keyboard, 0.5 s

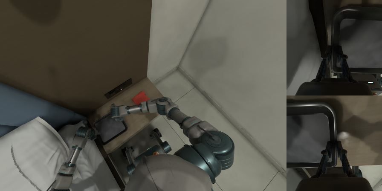R -179 957 160, -1 100 -1, 83 1 56, 15. L -367 959 36, 0 100 0, 83 0 55, 16. Base. Camera 1370, 0 93 36, 100 0 0

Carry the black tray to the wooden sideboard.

R> d32 r95 w18 e1 x8 L> d30 r95 w19 x8
